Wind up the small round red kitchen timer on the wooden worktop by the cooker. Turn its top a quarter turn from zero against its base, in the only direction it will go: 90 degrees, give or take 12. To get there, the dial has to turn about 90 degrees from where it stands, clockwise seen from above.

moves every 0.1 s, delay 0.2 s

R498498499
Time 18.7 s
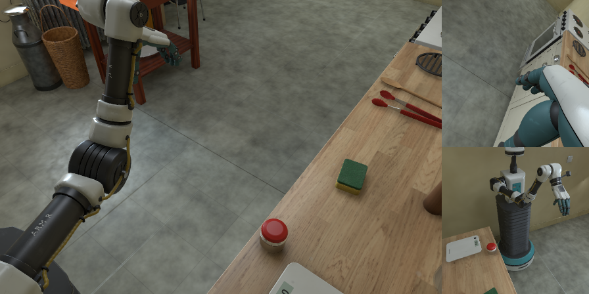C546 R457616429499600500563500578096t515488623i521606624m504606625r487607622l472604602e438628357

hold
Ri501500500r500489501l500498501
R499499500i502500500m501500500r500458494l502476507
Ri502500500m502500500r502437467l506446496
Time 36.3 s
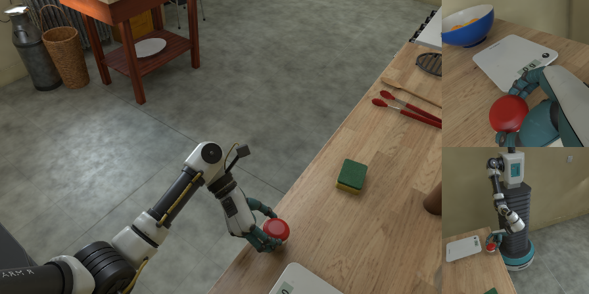C546 R530672346577563496495500400054t517511625i525580625m508581625r490542556l478541551e446647309

R497505499500505501500
hold
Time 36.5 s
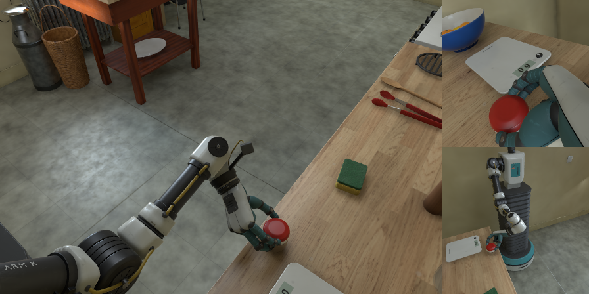C546 R530672346576563488484500401054t517511625i525579625m507581625r490543556l478541551e448644313

hold
R497504498t499527495i498488498m499488497
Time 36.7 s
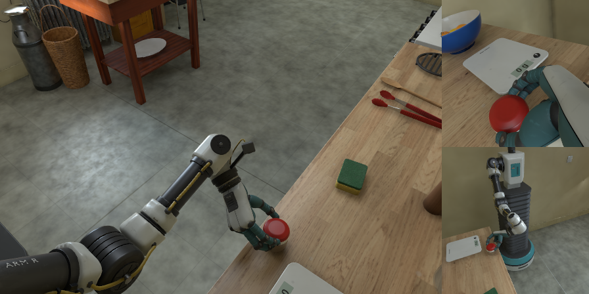C546 R530671346576563486482500402054t517511625i525579625m507581625r490543556l478541551e449642314

R497503498t499509499i499496499m500496499
R497502498t500499500i500501500m500501500
R497500499t500498500i500504500m500503500
R498498499t499496500i500505500m500506500
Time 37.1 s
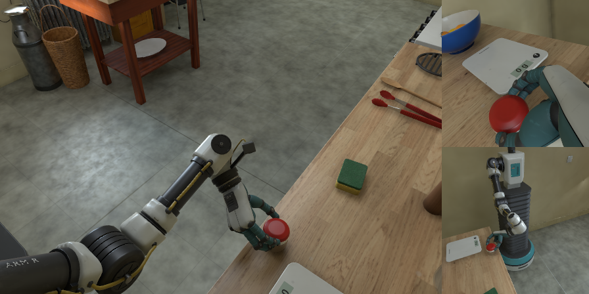C546 R530672346576564485482500402055t517510624i525579625m508581625r490543556l478541551e449642314

R498495500t498486499i499517500m500516500r500498504l500499502
R499490500501499500500t498484499i499516500m499515500l500498505
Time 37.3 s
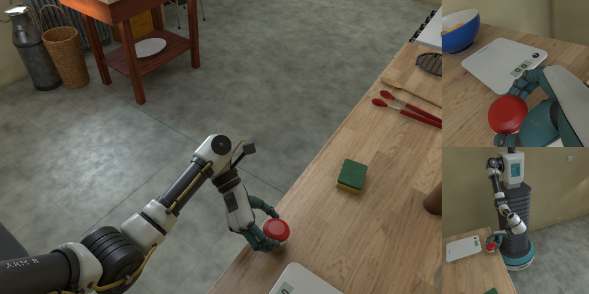C546 R530672345575564485481499402059t518508624i526581625m508582625r490543556l478541551e449643314

R499485499501498500500t498490500r500498507l501498505
R499479495501496501500t499498500i499503500l501498503
